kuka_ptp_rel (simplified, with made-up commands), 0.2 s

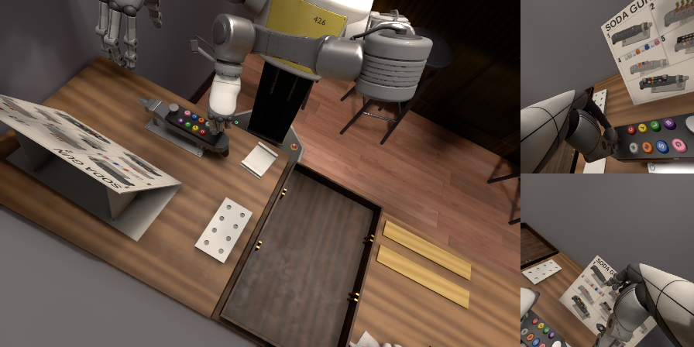R joints 89 80 -42 109 -91 98 -130, 514 -258 374, 0 0 -100, 100 0 0, 104, tips 9 -10 133, 25 112 135, 7 113 135, -11 113 131. L joints 115 22 -91 123 79 -91 142, 482 -112 148, 0 0 -100, -95 -31 0, 11, tips 15 -31 134, 17 -67 136, 7 -48 68, -11 -46 60. Torso joints 654. Base. Camera 882 40 766, -46 1 -89, -34 92 19

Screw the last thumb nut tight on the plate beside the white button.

L: PTP_REL {A1 -0.62, A2 -0.49, A3 -0.62, A4 -0.03, A5 -0.88, A6 0.12, A7 0.52}
L: GRIP(0.0)
